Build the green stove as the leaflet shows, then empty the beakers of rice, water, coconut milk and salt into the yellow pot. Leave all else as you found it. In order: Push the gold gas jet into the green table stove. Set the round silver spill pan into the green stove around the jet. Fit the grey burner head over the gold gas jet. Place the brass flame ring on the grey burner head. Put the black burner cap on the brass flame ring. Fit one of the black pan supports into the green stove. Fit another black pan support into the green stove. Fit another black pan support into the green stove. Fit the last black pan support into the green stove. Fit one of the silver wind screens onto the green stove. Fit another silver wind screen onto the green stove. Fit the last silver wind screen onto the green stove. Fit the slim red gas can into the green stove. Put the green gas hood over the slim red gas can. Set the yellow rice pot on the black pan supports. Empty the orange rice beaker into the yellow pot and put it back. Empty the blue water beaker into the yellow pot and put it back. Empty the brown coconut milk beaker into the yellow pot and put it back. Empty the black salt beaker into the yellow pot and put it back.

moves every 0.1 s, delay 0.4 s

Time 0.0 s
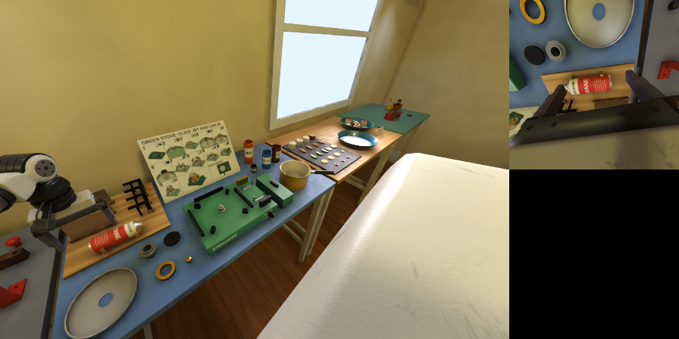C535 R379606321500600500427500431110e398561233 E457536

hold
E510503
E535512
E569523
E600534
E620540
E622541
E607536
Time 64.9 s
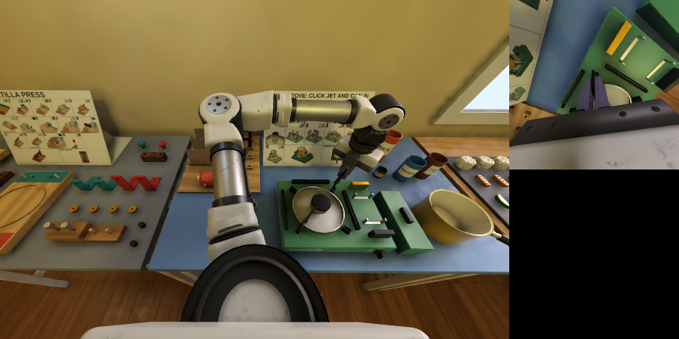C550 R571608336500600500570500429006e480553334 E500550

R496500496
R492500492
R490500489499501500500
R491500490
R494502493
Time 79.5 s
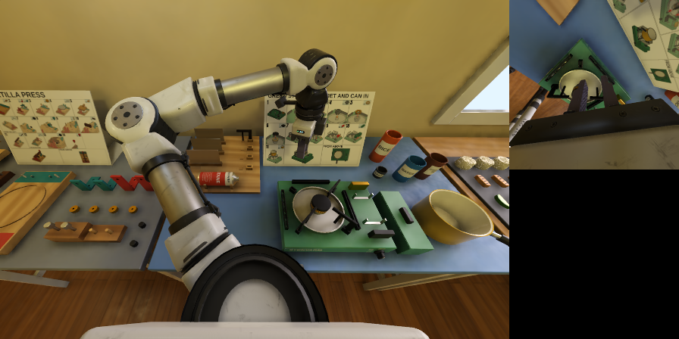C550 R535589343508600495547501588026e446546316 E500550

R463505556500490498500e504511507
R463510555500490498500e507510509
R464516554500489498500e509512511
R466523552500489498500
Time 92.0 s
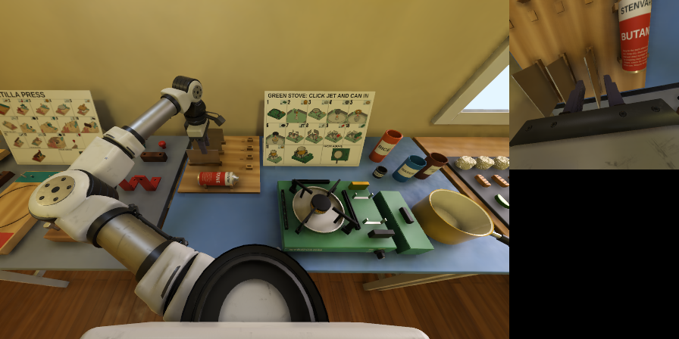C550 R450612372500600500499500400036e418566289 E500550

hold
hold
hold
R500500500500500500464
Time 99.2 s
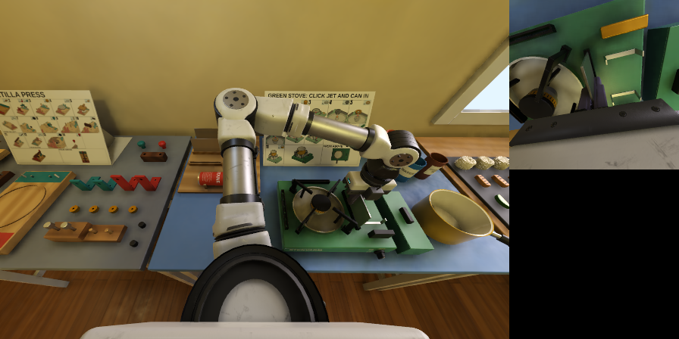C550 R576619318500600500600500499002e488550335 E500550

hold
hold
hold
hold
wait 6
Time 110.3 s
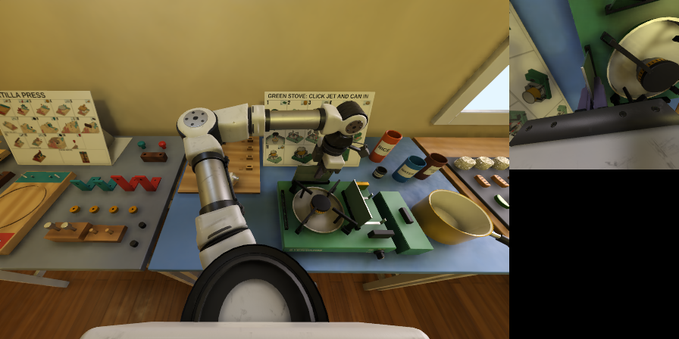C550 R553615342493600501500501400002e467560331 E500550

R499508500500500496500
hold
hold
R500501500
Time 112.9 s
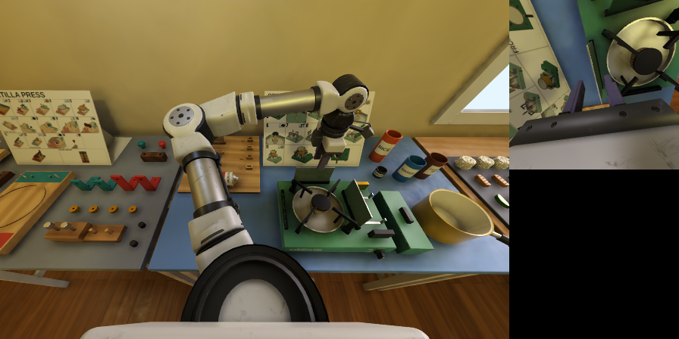C550 R548600345500600500500500400036e462556329 E500550

R443501537
R443502537
R443502537
R443503537
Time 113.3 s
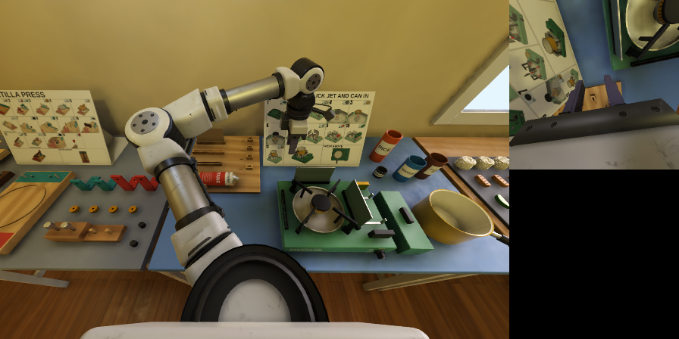C550 R526597360500600500500500400036e448554320 E500550

R443505537
R443506537
R444508537501500501500
R444509536
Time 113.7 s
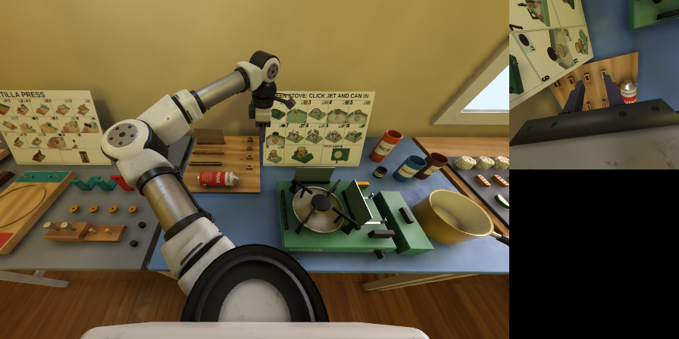C550 R502597375500600499500499400036e439556314 E500550

R444510537
R445511536
R451511533
R459510528
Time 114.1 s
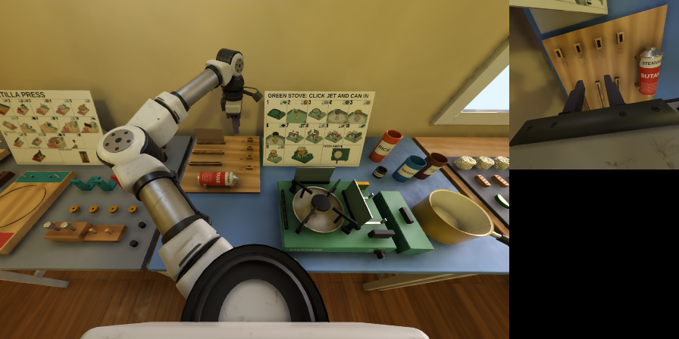C550 R477600390500600499500499400036e436558312 E500550

R477510517
R493510507
R501507501500500501500
R502502500500500501500
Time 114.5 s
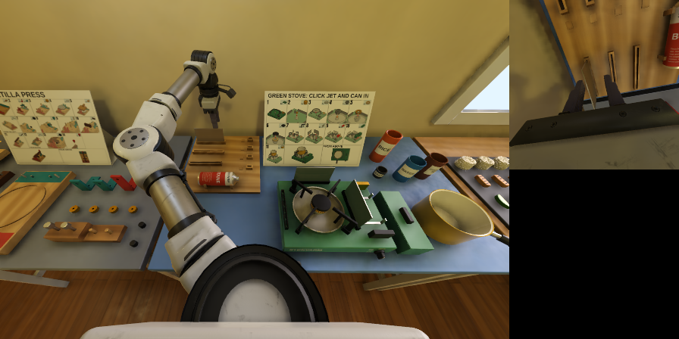C550 R455604404501600500500500400036e440561316 E500550

hold
hold
R496513501
R492527502
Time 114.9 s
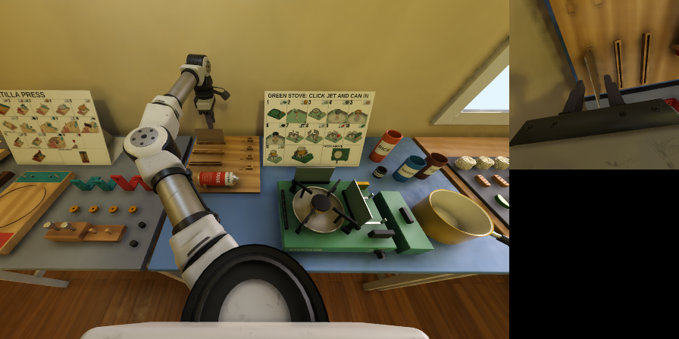C550 R451608407500600500500500400036e443562318 E500550

R493535501
R497534500
R500531499
R500527500
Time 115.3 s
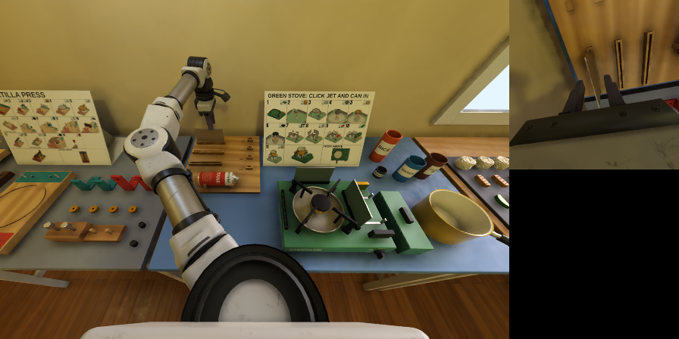C550 R450611407500600500500500400036e443563318 E500550

R500517500
hold
hold
hold
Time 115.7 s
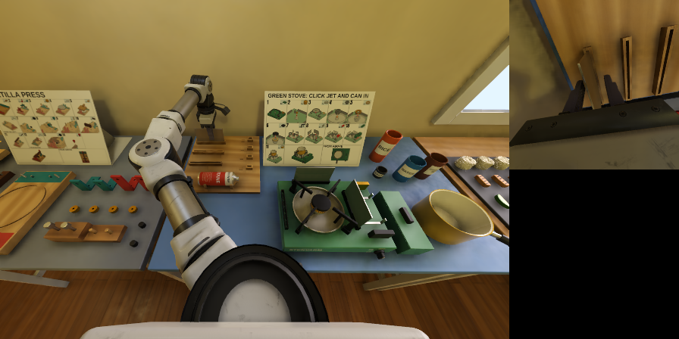C550 R449625407500600500500500400036e441570318 E500550

hold
R500500500500500500464
hold
hold
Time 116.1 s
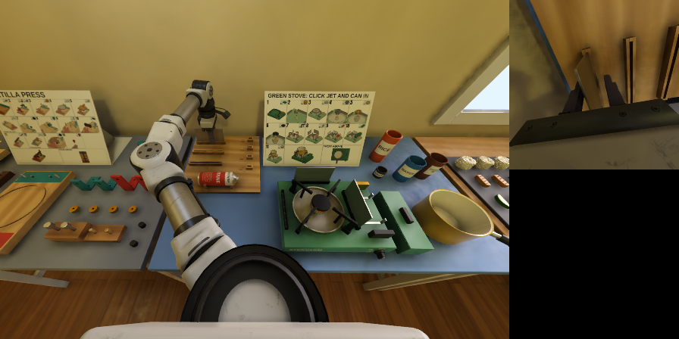C550 R449628407500600500500500400036e441572318 E500550

hold
hold
hold
hold
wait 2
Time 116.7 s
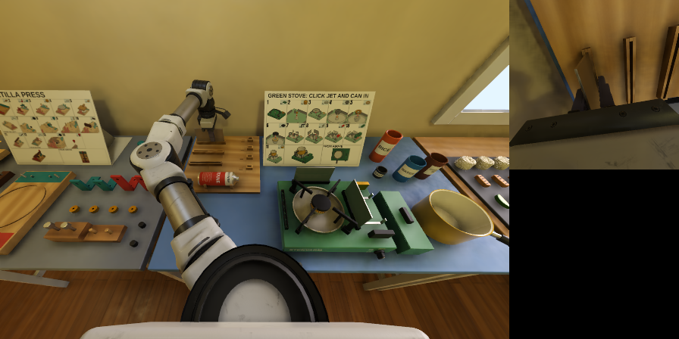C550 R449628407500600500500500400009e441572318 E500550

hold
R500487501
R502476498500499500500
R513475484500492500500
R525482469500484500500
R534484458500479500500e473495473
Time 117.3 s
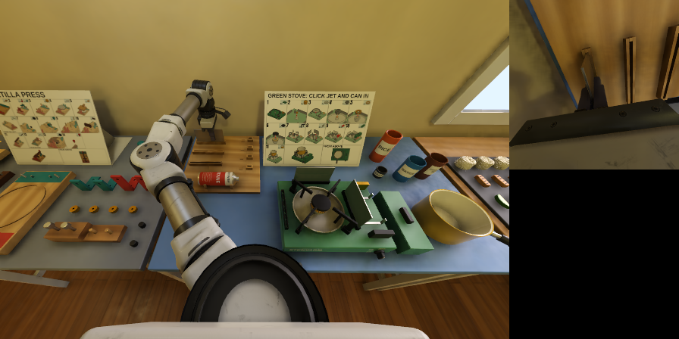C550 R449628407500600500500500400002e441572318 E500550

R538484453500476500500e477494476
R541485450499474500500e482493479
R541485449499474500500e486491482
R541488449499474500500e489493485
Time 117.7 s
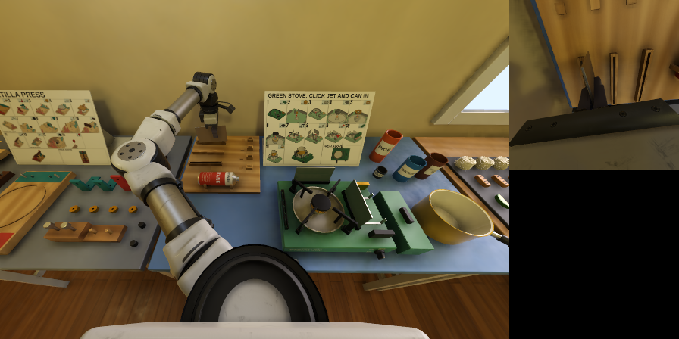C550 R456618399499600500515500401002e436568313 E500550

R542490449499474500500e492492488
R542492448498474500500
R542494448498474500500
R543496448498474500500
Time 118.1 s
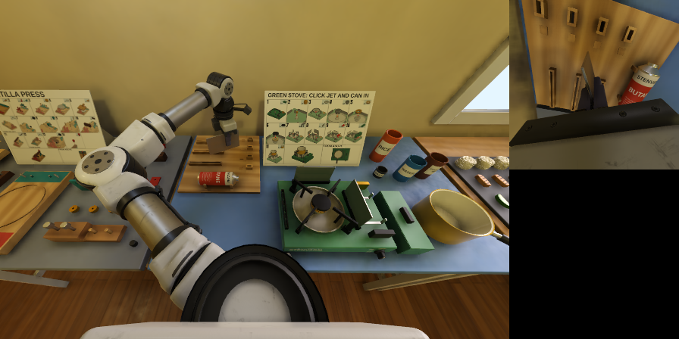C550 R472612378498600500549501413002e427565303 E500550

R543498448498474500500
R543499448498475500500
R542499448498475499500
R542499449498474499500
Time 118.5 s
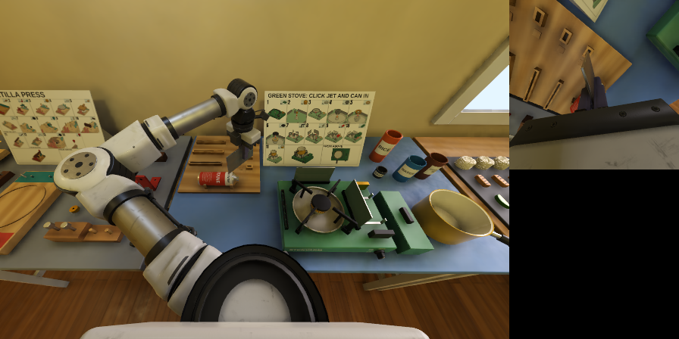C550 R490609357497600498578501437002e425561299 E500550

R542499450498475499500
R537500455498478500500
R530501464498482500500
R518504479499489499500
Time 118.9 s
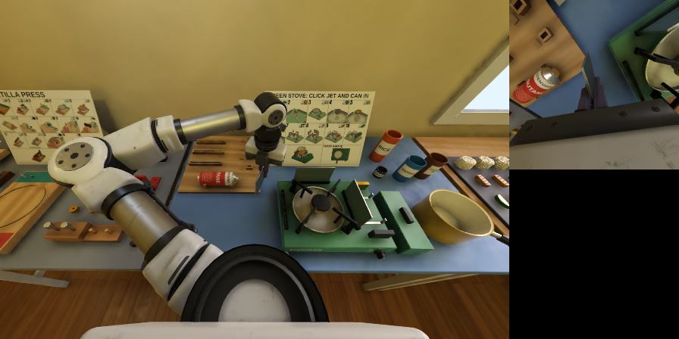C550 R507609335498600495595501470002e426556300 E500550

R507508492
R502506499
hold
hold
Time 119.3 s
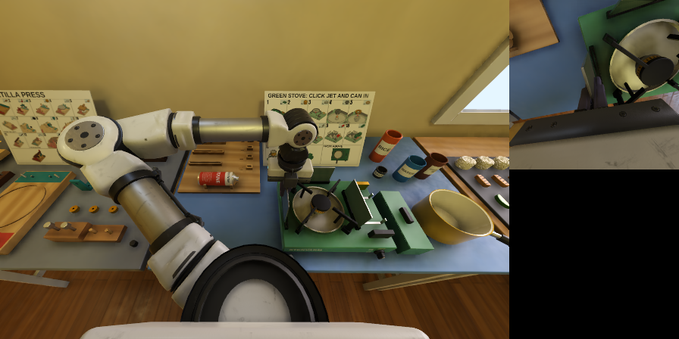C550 R521609319499600493600501498002e433549305 E500550

hold
R499501501
R499503502499501500500
R499504502
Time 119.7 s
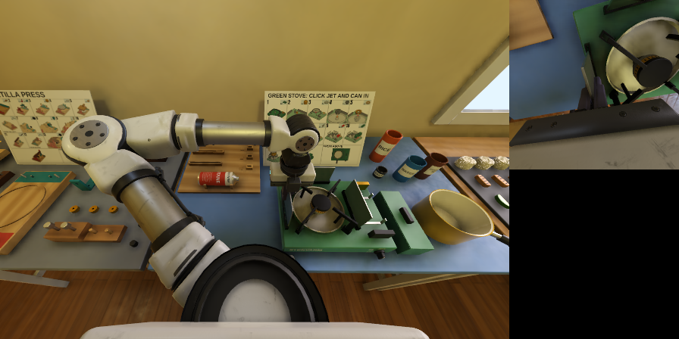C550 R522611318500600493600500500002e433549306 E500550

R500504501
hold
hold
hold
hold
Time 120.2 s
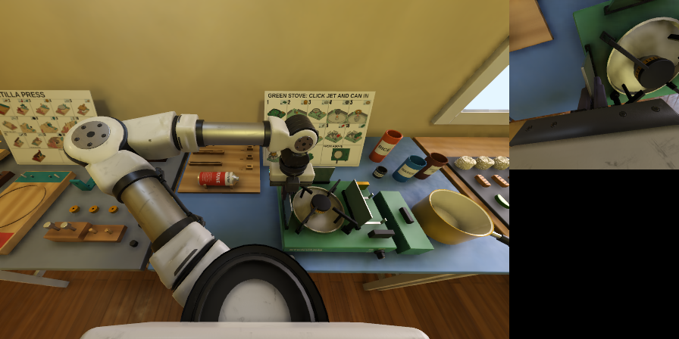C550 R522613318500600492600500499002e433550306 E500550

R501501499501499500500
R501503500
R500504500
hold
R500501500
hold
